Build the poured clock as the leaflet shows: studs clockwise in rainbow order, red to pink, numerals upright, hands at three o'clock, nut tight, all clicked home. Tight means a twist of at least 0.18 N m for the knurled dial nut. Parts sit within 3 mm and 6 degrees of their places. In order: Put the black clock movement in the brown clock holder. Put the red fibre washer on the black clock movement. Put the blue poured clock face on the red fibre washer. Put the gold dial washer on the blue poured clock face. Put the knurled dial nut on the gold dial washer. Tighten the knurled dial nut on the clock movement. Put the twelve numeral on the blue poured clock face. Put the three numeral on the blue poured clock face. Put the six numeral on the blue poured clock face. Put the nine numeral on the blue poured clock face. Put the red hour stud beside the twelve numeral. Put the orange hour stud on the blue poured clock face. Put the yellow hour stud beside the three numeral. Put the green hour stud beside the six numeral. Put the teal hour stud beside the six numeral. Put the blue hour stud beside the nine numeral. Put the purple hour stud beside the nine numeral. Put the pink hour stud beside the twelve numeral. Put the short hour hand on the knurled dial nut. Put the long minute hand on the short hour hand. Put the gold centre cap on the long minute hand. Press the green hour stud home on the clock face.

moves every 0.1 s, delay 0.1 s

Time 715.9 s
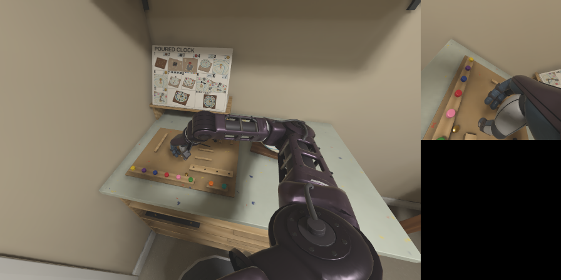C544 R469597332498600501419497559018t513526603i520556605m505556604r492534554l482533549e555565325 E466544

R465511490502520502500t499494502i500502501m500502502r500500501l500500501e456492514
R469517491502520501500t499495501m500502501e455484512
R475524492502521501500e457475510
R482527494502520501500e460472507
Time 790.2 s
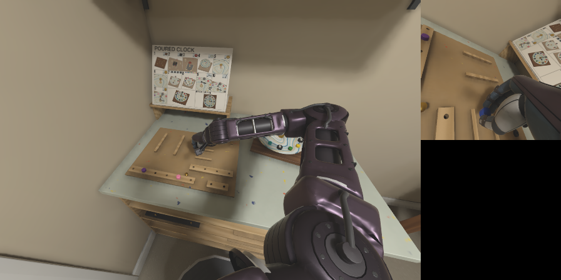C544 R492606350495600506439492579010t513528604i519551605m505550605r492536547l481535542e574550317 E466544

R552499519
R553499519
R553500519
R552500519
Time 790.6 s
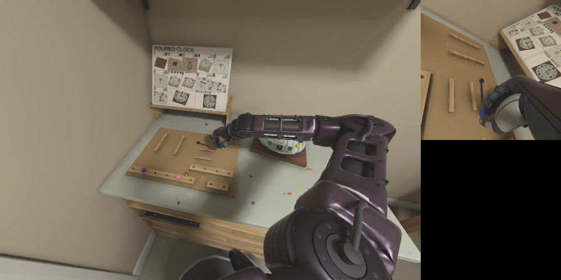C544 R516606359495600506439492579010t513528604i520550605m505550605r492536547l481535542e588551305 E466544

R552500520
R552500520
R552500519
R552500519
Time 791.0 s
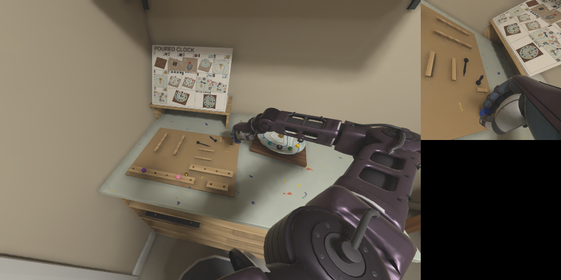C544 R535606366495600505439492579010t513528604i520550605m505550605r492536547l481535542e594552296 E466544

R552500519e506503489
R552500520e503504493
R551502519e501504498
R548505518e498501502
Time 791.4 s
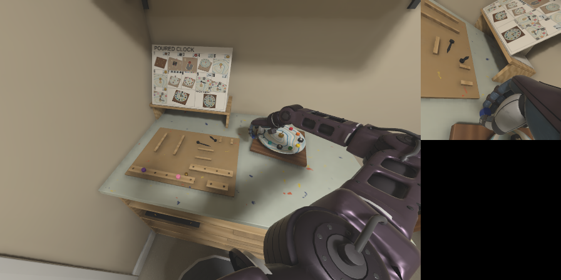C544 R558607375494600505439492579010t513528604i520550605m505550605r492536547l481535542e596553293 E466544

R538509514e496502505
R525510509
R512507504
hold
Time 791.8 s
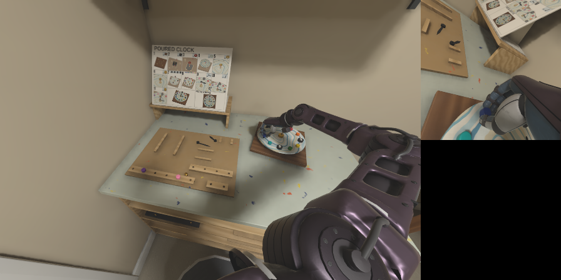C544 R568610378495600506439492579010t513528604i520550605m505550605r492536547l481535542e595553294 E466544

Rt501511497i499494498m500494498
hold
hold
Rt501512496i499495498
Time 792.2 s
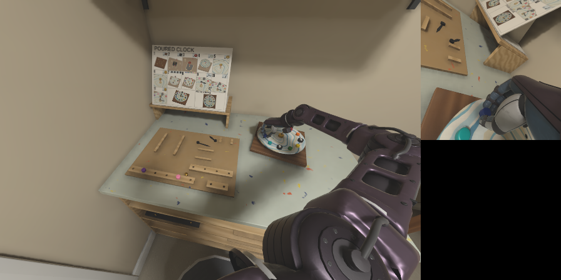C544 R568610378495600506439492579010t513527605i520550605m505550605r492536547l481535542e595553295 E466544

hold
R498500499
hold
hold
R498499500
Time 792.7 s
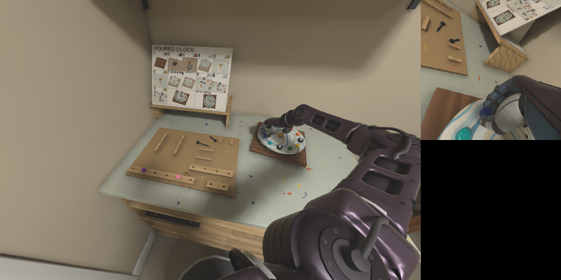C544 R567610378495600506439492579010t513528604i519551605m505550605r492536547l481535542e595553295 E466544

hold
hold
R498500501t501515495i499492498m500492496
R497501503t501516494i499492497
R497502503t501517494i499491497m500491496
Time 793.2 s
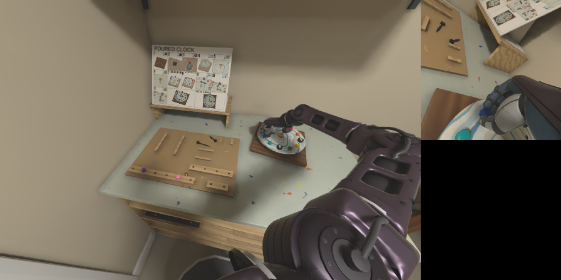C544 R567610379495600506439492579010t513528604i520550605m505550605r492536547l481535542e594553296 E466544

R498502501
hold
R499500499
hold
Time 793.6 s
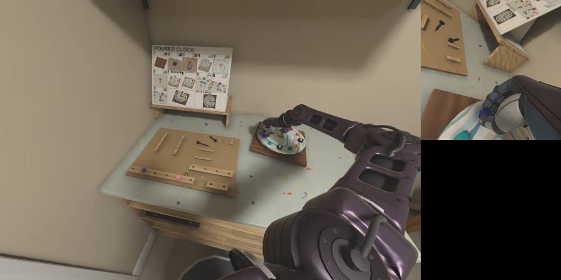C544 R567611379495600506439492579010t512528604i520550605m505550605r492536547l481535542e594553296 E466544

hold
R499500499
R499502499501500499500
R499504499
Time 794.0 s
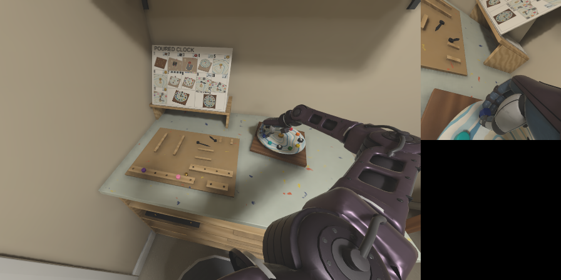C544 R567612379495600506439492579009t512528604i520549605m505550605r492536547l481535542e594553296 E466544

R499506499t502519493
R499507500t503521492i498491497m500489495
R499508500t503523490i498490496m499488494
R499510500t504524490i498489496
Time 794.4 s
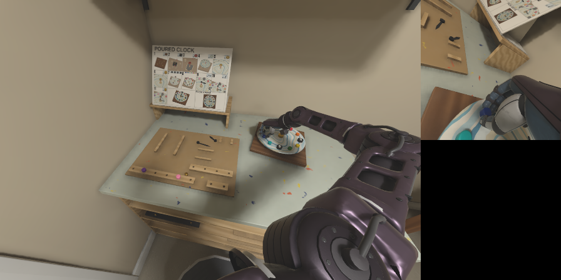C544 R567613380496600507439492579009t512528604i520549605m506550605r492536547l481535542e594553297 E466544

R499511500
R499511500m500488494
R499501501
hold
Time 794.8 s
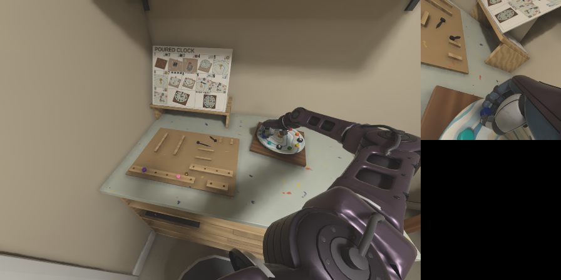C544 R567613380496600506439492579009t513528604i521549605m505550605r492536547l481535542e594553297 E466544

hold
Rt502524489i497490496
hold
hold
R499500500
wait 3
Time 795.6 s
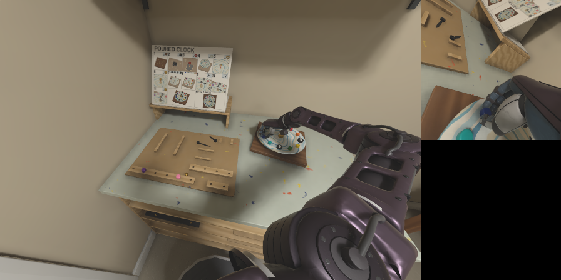C544 R567613380496600507439492579010t513527604i520550605m505550605r492536547l481535542e594553297 E466544

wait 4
Rt501520493i499492497m500491496
Rt500508498i500497499m500496499
Rt500499500i500501500m500501500
Rt500497500i500503500m500503500
Rt500495500i500505500m500505500
R499500499t500493500i500508500m500508500r500498502l500499501
Rt500493500i500506500m500506500r500498505l501498504
Rt500493500i500503500r500498505l501497504
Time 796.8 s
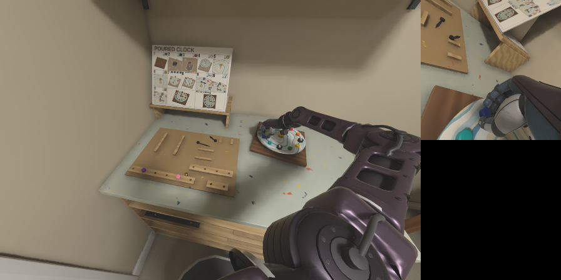C544 R567613380496600507439492579020t513524604i520557605m505556605r492535548l481535543e594553296 E466544

R499499499t500494501l501499505
R499495499
R497490498t499497501r500500502
R484486494500501500500t500501500l500500502
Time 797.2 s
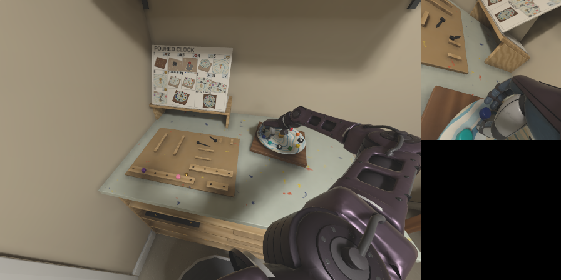C544 R567612379496600507439492579029t513517605i520558605m505558605r492533553l482533548e594553296 E466544

R468485489500502500500t500503500r500500502
R453488484500503500500
R445493482500504500500r500500501
R441497481500504500500t500501500r500500501
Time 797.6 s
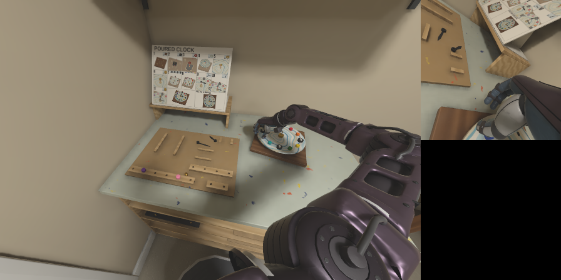C544 R554607375496600507442492581026t513519605i520558605m505558605r492533554l482533550e595552294 E466544

R440499480500504500500
R442500480500504501500
R442500480500504501500
R441500480500504501500
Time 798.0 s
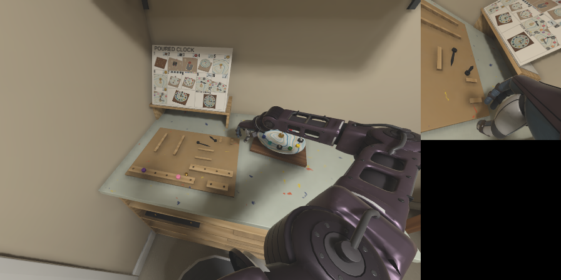C544 R531607367496600507446492584026t513520605i520558605m505558605r492533555l482533550e591552300 E466544

R441500480500504500500
R441500481500504500500e471497532
R442500481500505500500e465497534
R442499481500505501500e460496534
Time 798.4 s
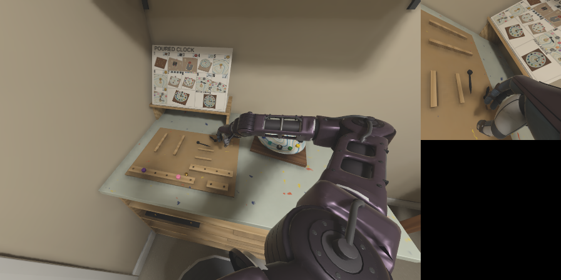C544 R508608360497600507451492587026t513520605i520558605m505558605r492533555l482533550e580551312 E466544

R442499480500504501500
R442499480500504500500
R442500480500504500500
R441500480500504500500
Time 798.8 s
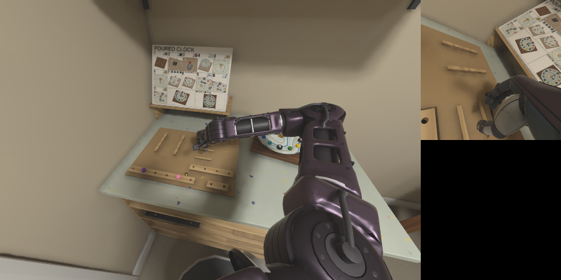C544 R482607351497600508457492590026t513520605i520558605m505558605r492533555l482533550e560551325 E466544

R441500479500504500500e437496520
R442500479500504500500
R442499479500504500500
R442500479500503500500
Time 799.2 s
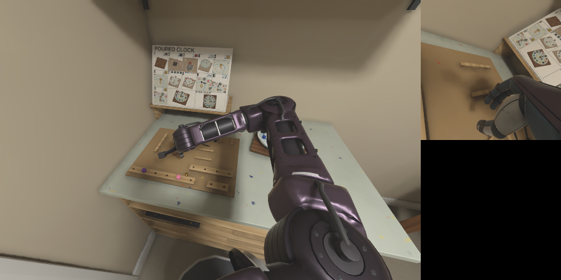C544 R462608344498600507462492592026t513520605i520558605m505558605r492533555l482533550e534551331 E466544

R443500480500503501500
R443502480500504501500
R446504481500504501500
R457508485501503500500
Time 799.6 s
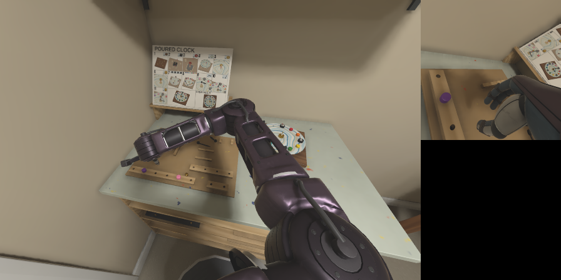C544 R439608337497600507467493594026t513520605i520558605m505558605r492533555l482533550e510551328 E466544

R470512488501502500500
R485509494
R495503497
hold
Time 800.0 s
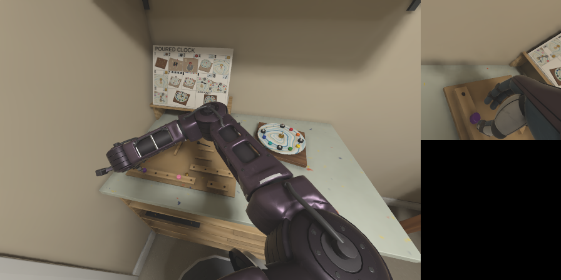C544 R429612333498600507469492595026t513520605i520558605m505558605r492533555l482533550e501553325 E466544

hold
hold
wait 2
R501499499
hold
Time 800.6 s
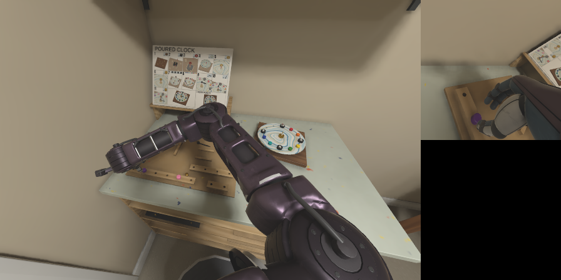C544 R429612333498600508469492595026t513520605i520558605m505558605r492533555l482533550e501553325 E466544

hold
hold
R499510500500501500500e495494498
R499519500e493495497
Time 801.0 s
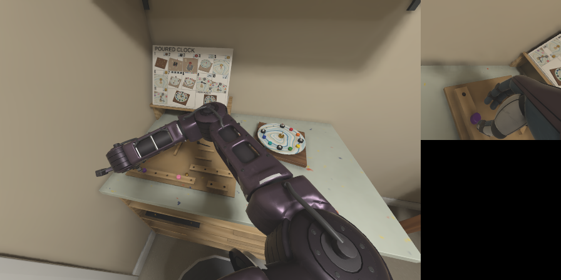C544 R429613333498600508469492595026t513520605i520558605m505558605r492533555l482533550e501553325 E466544

R499520500e493497497
R500516499e495502498
R500508499e498501499
Re498499499
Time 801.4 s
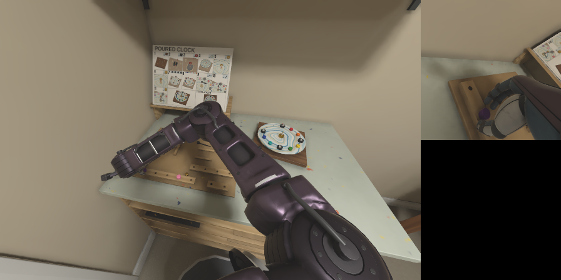C544 R429619334498600508470492595026t513520605i520558605m505558605r492533555l482533550e498552324 E466544

hold
Rt500506500i500496501m500495500
hold
Ri500495500m500495500
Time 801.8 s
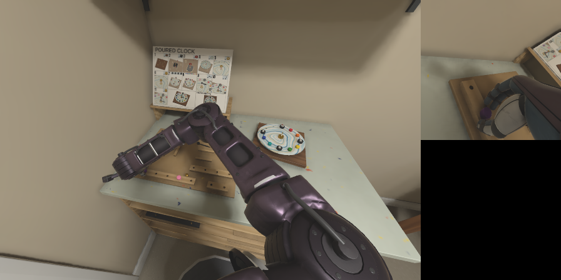C544 R429621334498600507470492595020t513523605i520556606m505555605r492533555l482533550e498553324 E466544

Rt500500499i500493500m500495500
Ri500493500m500495500
Ri500494500m500495500
Ri499493500m500499500
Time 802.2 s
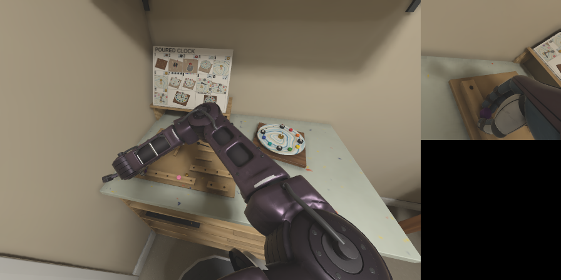C544 R429621334498600508470492595015t513522604i521549606m505550606r492533555l482533550e498553324 E466544

Rt500506499i499497499m500498499
Rt500512497i498495497m500496497r500501498l500500499
Rt501517495i498492495m500492496r500500497l500500498
Rt501513496i498492496m500493497l501500498
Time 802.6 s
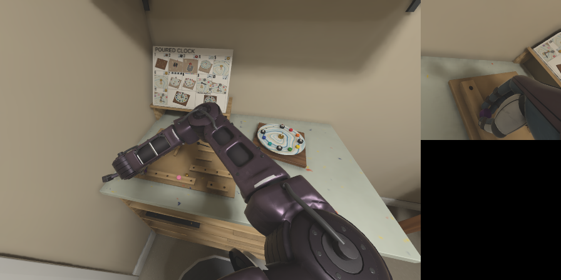C544 R429621334498600507470492595010t513526604i520548605m505549605r492534554l482533549e498553324 E466544

Rt501510498i499493498m500495498r500500498l501500498
Rt501509498r500500498l501500498
Rr500500498
Rr500500498l500500498
